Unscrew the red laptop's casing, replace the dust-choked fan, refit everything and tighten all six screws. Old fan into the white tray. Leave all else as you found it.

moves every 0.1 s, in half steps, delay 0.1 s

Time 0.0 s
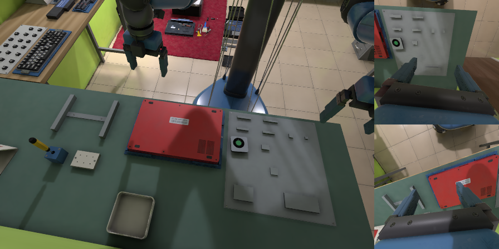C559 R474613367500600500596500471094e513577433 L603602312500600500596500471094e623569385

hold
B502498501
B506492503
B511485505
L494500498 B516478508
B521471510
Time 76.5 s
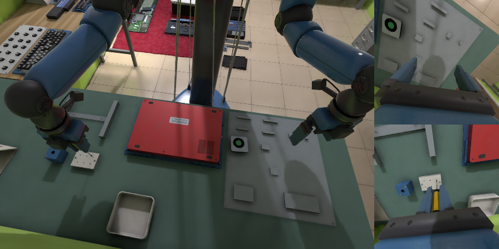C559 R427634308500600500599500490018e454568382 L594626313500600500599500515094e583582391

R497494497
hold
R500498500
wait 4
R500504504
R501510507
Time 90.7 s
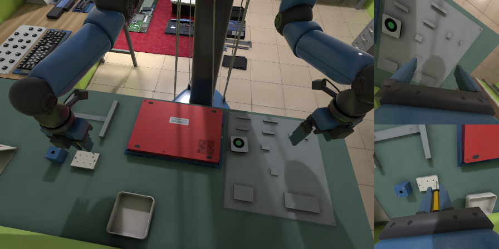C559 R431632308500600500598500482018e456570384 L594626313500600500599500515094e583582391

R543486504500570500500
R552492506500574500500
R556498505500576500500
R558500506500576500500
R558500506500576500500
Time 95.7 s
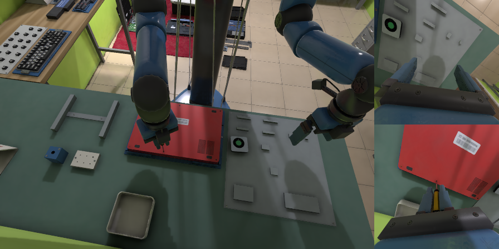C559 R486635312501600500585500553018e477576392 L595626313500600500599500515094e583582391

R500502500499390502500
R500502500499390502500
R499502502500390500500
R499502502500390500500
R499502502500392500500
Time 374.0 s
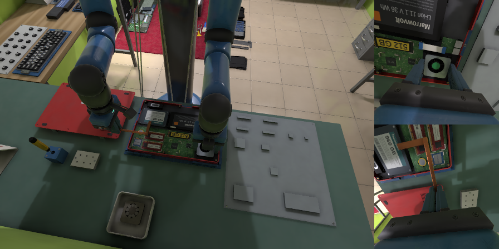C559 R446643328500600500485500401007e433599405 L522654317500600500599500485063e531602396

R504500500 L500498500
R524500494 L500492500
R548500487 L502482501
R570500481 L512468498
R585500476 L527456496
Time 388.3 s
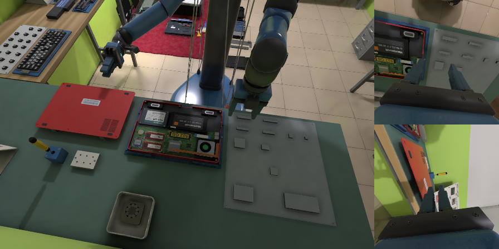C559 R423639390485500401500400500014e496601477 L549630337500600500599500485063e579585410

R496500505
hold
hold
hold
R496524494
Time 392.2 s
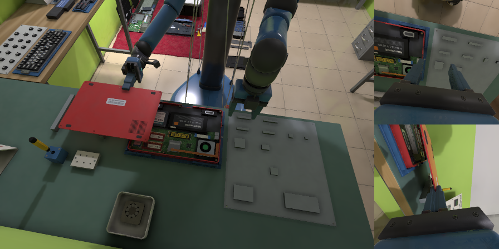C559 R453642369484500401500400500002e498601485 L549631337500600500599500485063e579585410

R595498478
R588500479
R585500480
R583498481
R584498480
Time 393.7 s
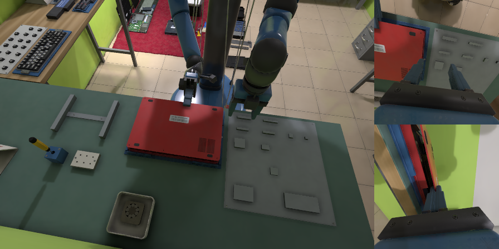C559 R505648357485500401500400500002e492602477 L549631337500600500599500485063e579585410

hold
R500500500
R500504500498498499500
R498506499
R497506501
R500504500
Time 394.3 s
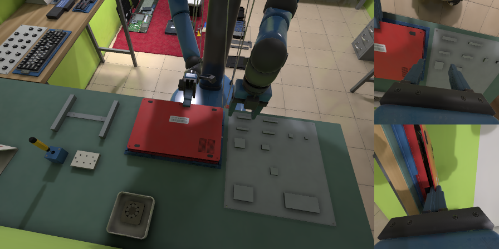C559 R504649357486500401500400500002e492602476 L549631337500600500599500485063e579585410

R502504501
R502504501
R500504500
R500502500
R499502502
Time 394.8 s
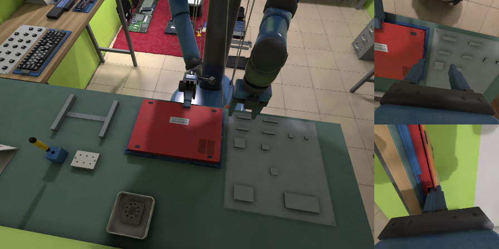C559 R504650357486500401500400500002e492602475 L549631337500600500599500485063e579585410

hold
hold
R499494502
R499490502
R500484500
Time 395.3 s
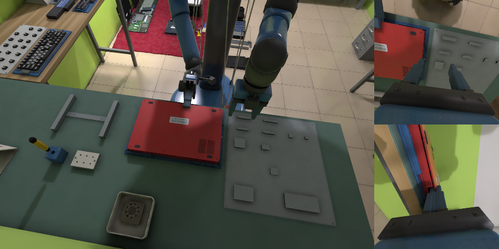C559 R504650357486500401500400500002e492602475 L549631337500600500599500485063e579585410

R500482500
R502488501
hold
hold
R500498500
hold
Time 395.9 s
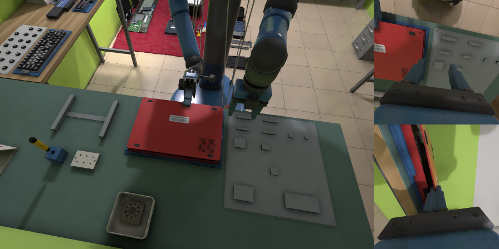C559 R504648357486500401500400500002e492602477 L549631337500600500599500485063e579585410

hold
R500500500
R500502500
R499504502
R499506502
R500506500
R500504500
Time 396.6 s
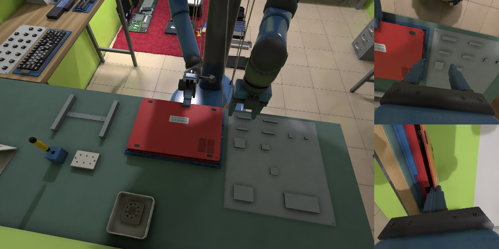C559 R504649357486500401500400500002e492602476 L549631337500600500599500485063e579585410

R500504500
R500504500
hold
hold
R499500502
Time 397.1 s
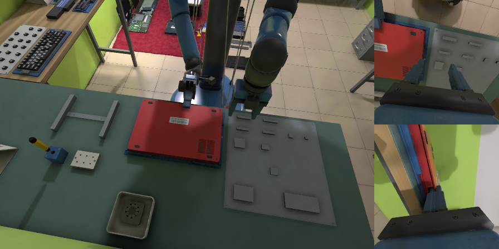C559 R504651357486500401500400500002e492602475 L549631337500600500599500485063e579585410

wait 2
R500500500
hold
R500496500
R499492502
R499488502
R500482500
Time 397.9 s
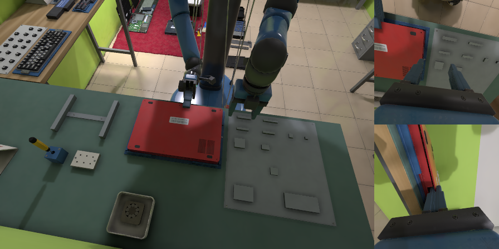C559 R504650357486500401499400500002e492602476 L549631337500600500599500485063e579585410

R502484501
hold
hold
hold
R500500500
R500502500
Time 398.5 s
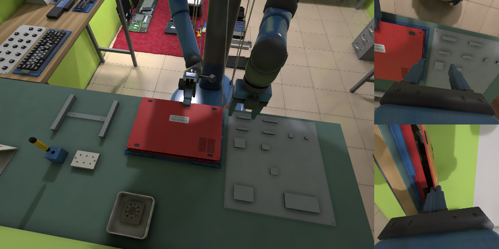C559 R504648357486500401500400500002e492602477 L549631337500600500599500485063e579585410

R500504500
R500506500
R500506500
R500504500
R500504500
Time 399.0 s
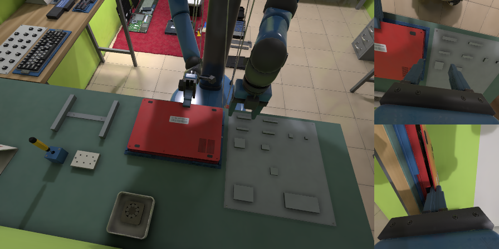C559 R504650357486500401500400500002e492602475 L549631337500600500599500485063e579585410

R500504500
hold
hold
R499500502
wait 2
R500500500
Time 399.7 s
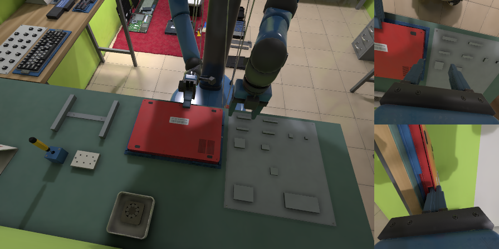C559 R504651357486500401500400500002e492602475 L549631337500600500599500485063e579585410

hold
hold
R500494500
R499490502
R499484502
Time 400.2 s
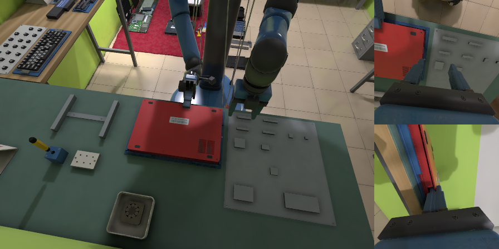C559 R504650357486500401500400500002e492602475 L549631337500600500599500485063e579585410

R500482500
hold
hold
hold
R502498501
R502502501497502501500
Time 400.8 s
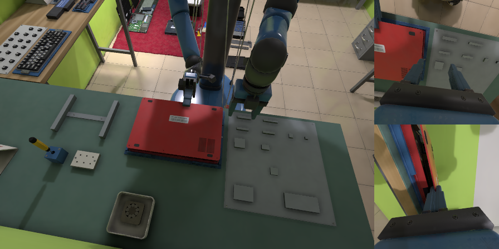C559 R504648357486500401500400500002e492602477 L549631337500600500599500485063e579585410

R502504501
R500506500
R500506500
R499506502
R501504503
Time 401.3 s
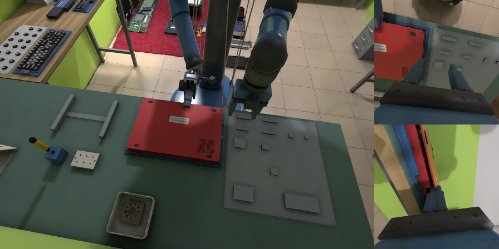C559 R504650357485499401500400501002e492602475 L549631337500600500599500485063e579585410

R500502500
R500502500500500500500
hold
R499500502
hold
hold
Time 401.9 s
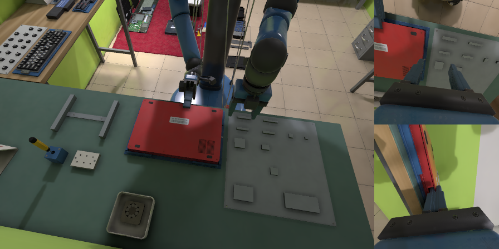C559 R504651357485500401500400500002e492602474 L549631337500600500599500485063e579585410

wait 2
R500496500
R503494499
R503494499
hold
R500500500
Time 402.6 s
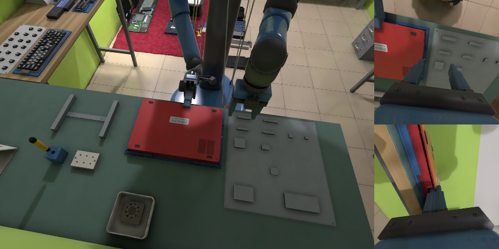C559 R505650357485500401500400500002e492602475 L549631337500600500599500485063e579585410

R500502500
hold
hold
hold
R500496500
R502494501500502500500
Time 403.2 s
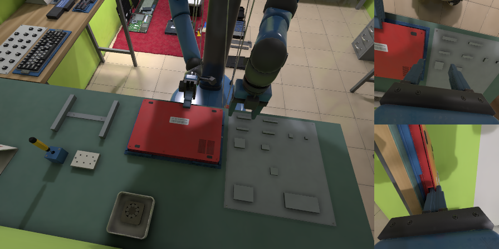C559 R505651357485500401500400500002e492602474 L549631337500600500599500485063e579585410

hold
hold
R500500500
R500502500
hold
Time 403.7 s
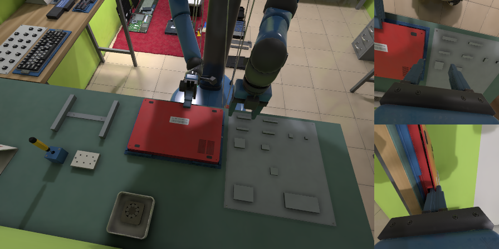C559 R505650357484500401500400500002e493602474 L549631337500600500599500485063e579585410

R500500500
hold
hold
R500496500
R500494500500498500500
hold
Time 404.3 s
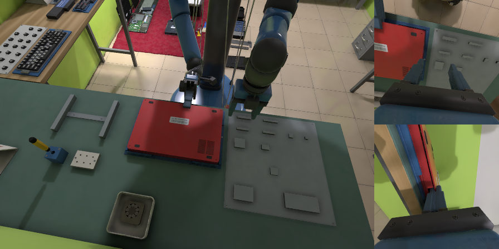C559 R505650357485500401500400500002e493602474 L549631337500600500599500485063e579585410

hold
R500500500497500501500
R500502500
hold
hold
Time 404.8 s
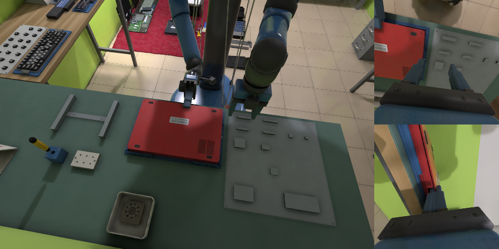C559 R505651357485500401500400500002e493602474 L549631337500600500599500485063e579585410

hold
R500496500500500500512
R500492500
hold
R502496501
R502498512
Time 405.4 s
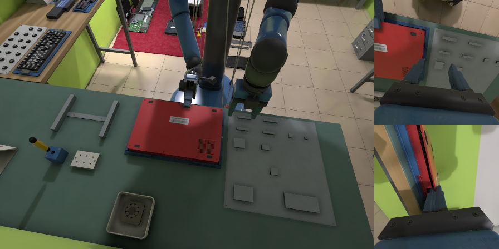C559 R505650357485500401500400500012e492602475 L549631337500600500599500485063e579585410

R505500526
R507500542
R509498549501498503500 L504500501
R507498535510488508500 L525504508
R507496516516480513500 L552508516
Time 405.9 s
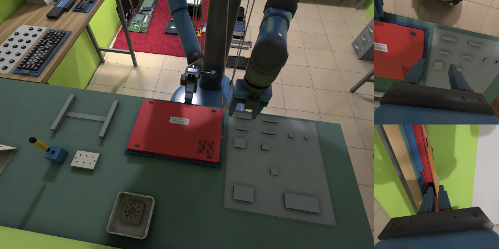C559 R506649366489503401503400497014e488601484 L551631338500600500599500485063e580586411

R507494509519476516500 L575512523
R511494511520474519486 L590514528
R512494509520474519500 L598516531
R510494508520476519500 L598516531
R509496506521476517500 L596516530
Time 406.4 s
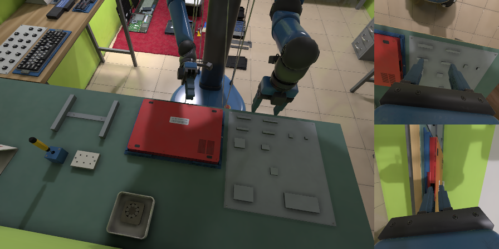C559 R509648368510522403523405481012e488599495 L576635345499600500599501485063e591593422

R509498504523476518500 L596516530
R507500503523478518500 L596518530
R507502505525478519500 L596518530
R506502507525478519500 L594516529
R508502507525480519500 L588514527499502497500
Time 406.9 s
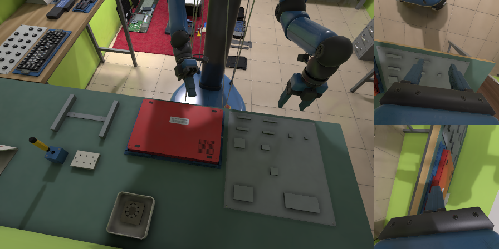C559 R511648370524546414544416468000e490599496 L602640354499600500599501485063e600597432

R509502506524480520500 L571512522
R509502506524480520500 L548508515
R508502507525480519500 L524504505
R507502509525480519500
R507500509525478519500 L500500500
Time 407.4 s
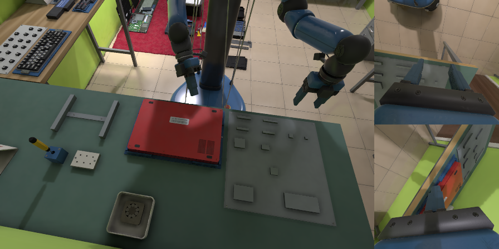C559 R513649371528566431563433461000e491600492 L613642357500600499599500484063e602598435

R507500509525478519500
R505498509524480520500
R505496509525480519500
R504496510527480519500
R504496510527480519500
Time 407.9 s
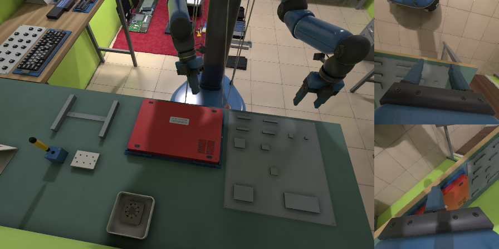C559 R514648374525585454581456463000e491601482 L613642357500600500599500484063e602598435

R504496510525480519500
R506496513524480520500
R504496512526480521500
R504494512526480521500
R504492512525480519500
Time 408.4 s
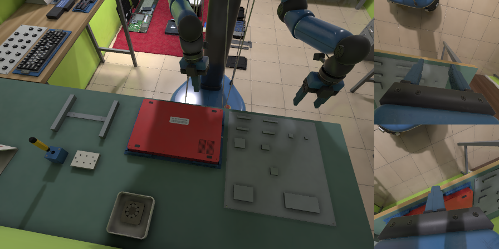C559 R516647378512598482595484473000e494601466 L613642357500600500599499484063e602598435

R502492512525482519500
R500492511521484517500
R501492509516488513500
R500496504509494506500
hold
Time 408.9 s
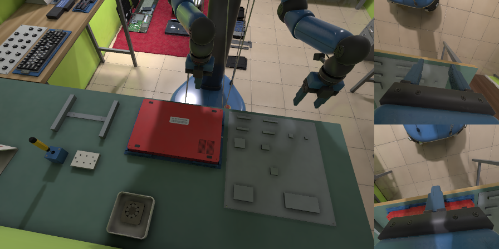C559 R516645380500600499599500484000e497600457 L613642357500600500599499484063e602598435

hold
R500498500500500500500
L500498500
R500490500e501490498 L500490500e500490500
R500474500e500474500 L500474500e500474500
R500458500e501462498 L499458502e500462500
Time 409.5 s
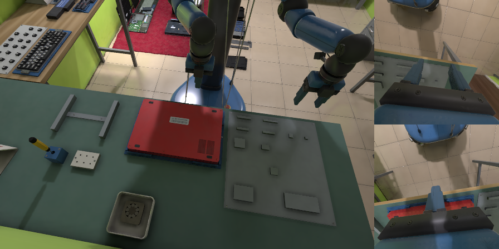C559 R516644380500600500599500485000e497599457 L613640357500600500599500484063e602598435

R502450501e501458498 L499450502e501458498
R502450501e501458498 L499450502e501458498
R500456500e501458498 L500456500e501458498
R500466500e500460500 L500466500e500458500
R500480500e499468502 L500480500e499468502
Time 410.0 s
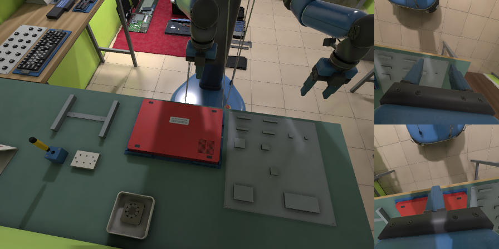C559 R516630380500600500599500485000e497585456 L613626357500600500599500484063e602584435

hold
hold
hold
hold
hold
B502499500
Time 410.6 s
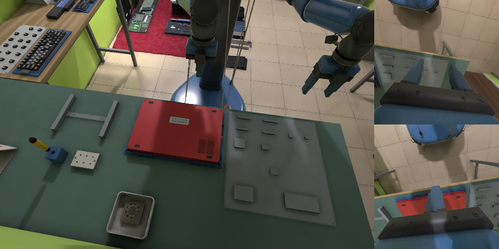C559 R516630380500600500599500485000e497584457 L613626357500600500599500484063e602583435

B506498500
R498500499 B512497500
B518496500
B523494500
B527493500
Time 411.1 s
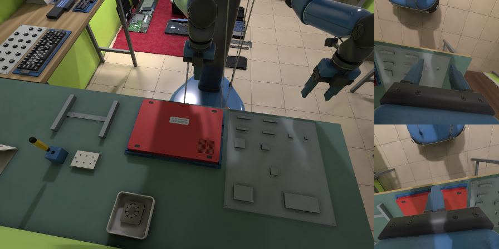C559 R514629375500600499599500485000e495584452 L611625352500600499599500484063e600583430

B531492500
B533492501
B534491501
B535491500
B535491500
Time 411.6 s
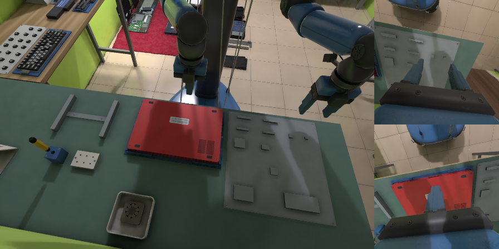C559 R505629356500600500599500485000e486584432 L603626333500600500599500485063e592583411

R500500500 B534491500
B532492500
B528493500
B524494500
L503498503 B519495501
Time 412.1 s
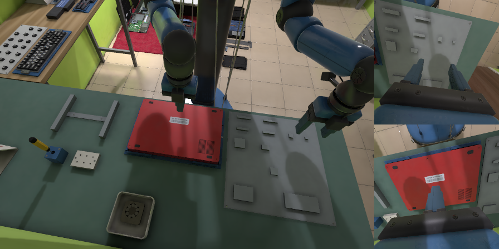C559 R499630339500600500599500485000e480584416 L596626316501600500599499485063e585583395

B514496501
B507498500
hold
hold
R502556501
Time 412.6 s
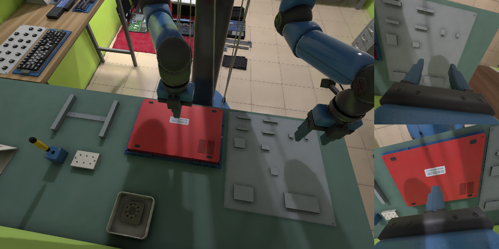C559 R497630336500600500599500485000e478584413 L595626313501600500599499485063e583583391

R501610496
R499596497
R497554497
R498528499
R501514503
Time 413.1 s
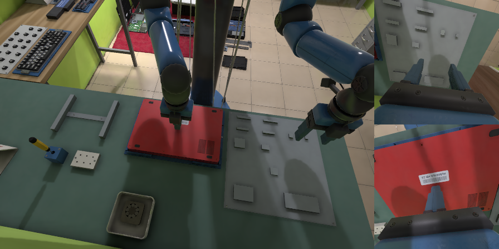C559 R497649335500600500599500485000e478584413 L595626313501600500599499485063e583583391

R501508503
R499506502
R500502500
hold
hold
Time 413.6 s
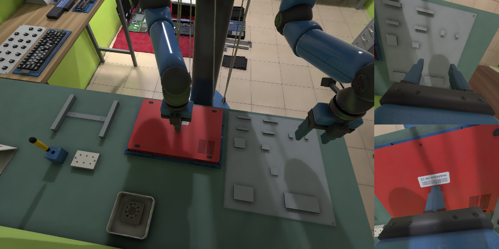C559 R497650336500600500599500485000e478584413 L595626313500600500599499485063e583583391

R500508500
R500514500
R500520500
R500526500
R500528500
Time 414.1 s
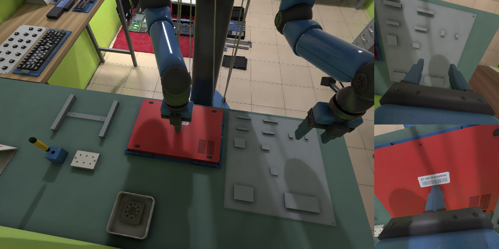C559 R497651336500600500599500485000e478583412 L595625314500600499599499485063e583582391

R500524500
R500518500
R500512500
R500506500
R500502500
